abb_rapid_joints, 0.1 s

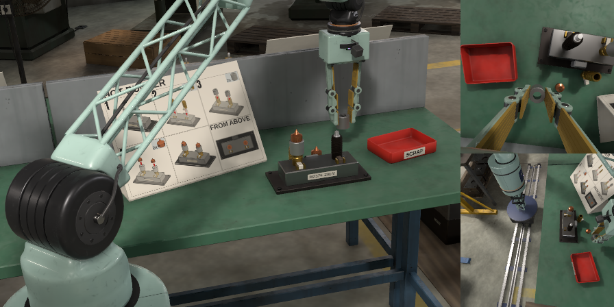R joints 47 59 57 0 66 -46, 719 -745 966, -2 2 -100, 2 100 2, 37. Torso joints 144. Camera -969 -83 1691, 89 -17 -42, -22 -97 -7
MoveAbsJ [47.2,59.0,56.8,-0.2,65.6,-46.0], vmax, fine, tool0;
g_MoveTo 37.1;
Set_torso [143.9];

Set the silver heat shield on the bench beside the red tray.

MoveAbsJ [47.0,61.0,58.2,0.0,60.9,-46.0], vmax, fine, tool0;
g_MoveTo 31.5;
